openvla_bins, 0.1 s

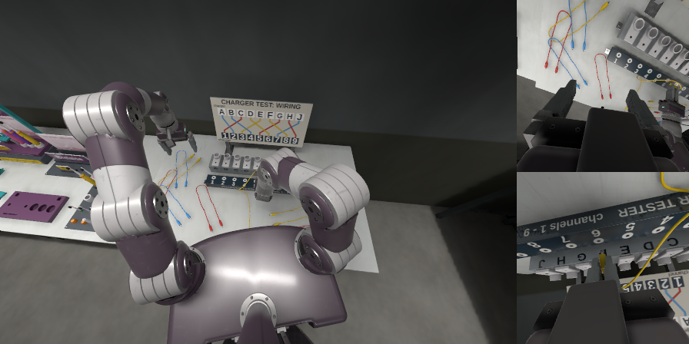R 39 40 926, 7 -20 98, -99 -9 6, 11. L -317 -93 732, 0 53 85, 99 -13 8, 94. Base. Camera 907, 0 -53 -85

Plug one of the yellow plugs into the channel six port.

128 128 129 129 128 128 0 128 128 128 128 128 128 255 128 128 128
